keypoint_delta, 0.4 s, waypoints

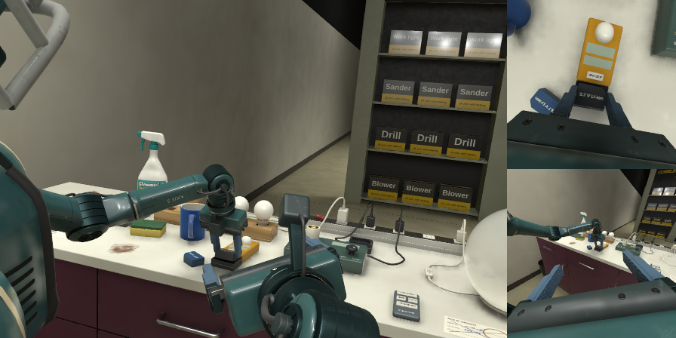R 21 206 501, -22 11 97, 93 -28 25, 110. L -36 425 1086, 15 94 32, 91 -1 -41, 51. Camera 1368, 1 19 98, 100 -7 0

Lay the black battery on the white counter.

L500488500491500504509500496
